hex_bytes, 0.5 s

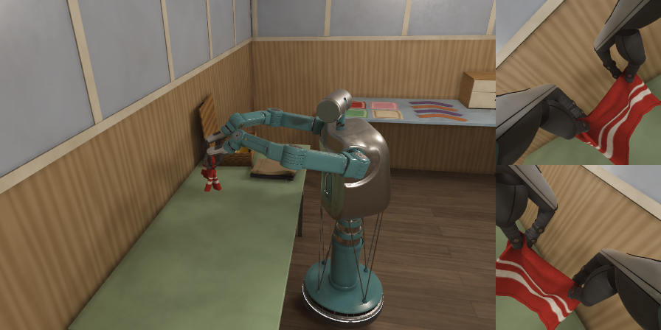R -218 747 1698, -26 96 -8, -94 -27 -20, 0, tips 14 34 124, 21 48 125, 9 51 125. L -197 748 1571, -27 96 12, 96 28 -7, 0, tips 16 -36 125, 21 -50 126, 4 -51 123. Base. Camera 1040, -1 43 90, 100 3 0

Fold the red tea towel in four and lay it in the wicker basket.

800800800800800800FFF8008008008008008008008008007FE7F6803800800800FFF800800800800800800800800800657162723
